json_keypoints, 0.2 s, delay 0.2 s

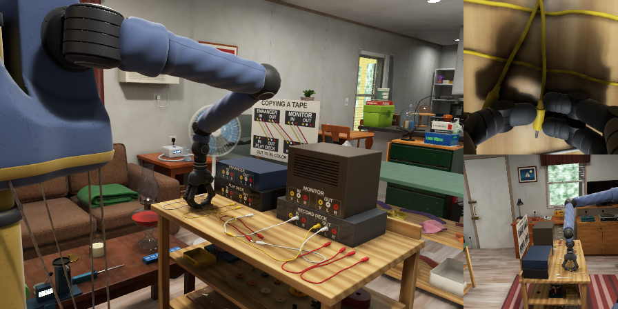R 714 18 802, 1 0 -100, -98 21 -1, 5, tips 0 -16 158, 15 11 160, -15 12 160. Base. Camera -413 -1041 1319, 77 61 -18, 62 -78 3
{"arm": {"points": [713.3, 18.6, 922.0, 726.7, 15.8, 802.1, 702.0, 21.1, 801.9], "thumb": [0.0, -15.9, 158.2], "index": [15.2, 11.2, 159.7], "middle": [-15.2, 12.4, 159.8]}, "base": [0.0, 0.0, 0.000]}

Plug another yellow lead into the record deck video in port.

{"arm": {"points": [713.1, 17.9, 926.8, 723.9, 15.6, 806.9, 704.3, 19.9, 806.7], "thumb": [0.0, -10.6, 155.8], "index": [15.2, 7.2, 158.2], "middle": [-15.2, 7.3, 158.2]}}
